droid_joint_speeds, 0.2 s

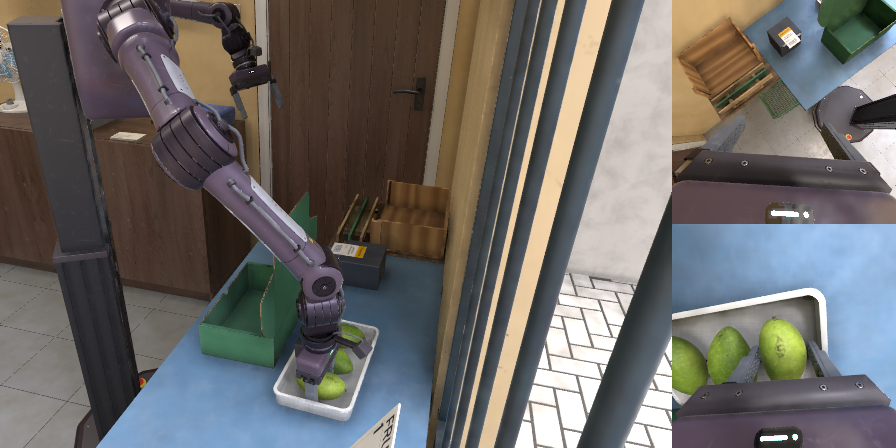R joints 26 68 -76 69 -36 0 127, 330 -491 25, 6 7 -100, -65 -76 -9, 67. L joints 94 99 -100 129 -59 10 46, 382 286 369, 26 -43 -86, -95 -29 -14, 110. Torso joints 907. Base. Camera 95 -1191 767, 30 84 -46, 95 -32 4

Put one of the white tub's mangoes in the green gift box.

[0.00, 0.00, 0.00, 0.01, 0.00, 0.00, 0.00, 0.42, 0.00, 0.00, 0.00, 0.00, 0.00, 0.00, 0.00, 0.00, 0.000, 0.000, 0.000, 0.00]
